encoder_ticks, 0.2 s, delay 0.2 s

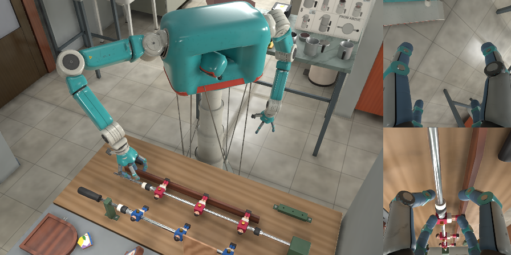R joints 47 95 -90 115 -92 27 115, 331 -437 911, 21 26 -94, -6 97 25, 53, tips 0 -33 123, 32 0 122, 0 33 123, -33 0 122. L joints -27 35 -44 77 -154 50 -116, -69 358 588, -33 0 -94, -75 -61 27, 126, tips 0 73 123, 73 0 123, 0 -73 123, -73 0 123. Torso joints 570. Base. Camera 1241 -458 2032, -68 19 -70, 29 96 -1
2578,3126,1027,3351,1000,2354,3351,53,0,-33,123,32,0,122,0,33,123,-33,0,122,1744,2449,1546,2921,291,2614,725,126,0,73,123,73,0,123,0,-73,123,-73,0,123,570,0,0,2048

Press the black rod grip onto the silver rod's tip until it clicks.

2534,3186,1001,3455,921,2452,3452,57,0,-35,124,35,0,123,0,35,124,-35,0,123,1744,2449,1546,2921,291,2614,725,126,0,73,123,73,0,123,0,-73,123,-73,0,123,570,0,0,2048
